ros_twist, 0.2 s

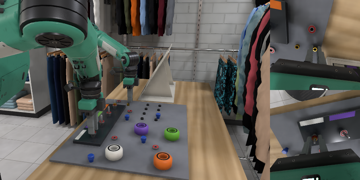R 428 -114 50, 0 0 -100, 31 95 0, 22. L 587 250 24, 0 0 -100, 30 95 0, 12. Base. Camera 503 -834 421, 10 95 -30, 100 -10 1

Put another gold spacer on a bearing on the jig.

right_twist: {linear: {x: 0.000, y: -0.002, z: 0.014}, angular: {x: 0.00, y: 0.00, z: 0.00}}
right_gripper: {position: 0.022}
left_twist: {linear: {x: 0.000, y: -0.001, z: 0.012}, angular: {x: 0.00, y: 0.00, z: 0.00}}
left_gripper: {position: 0.000}
cmd_vel: {linear: {x: 0.000, y: 0.000}, angular: {z: 0.00}}
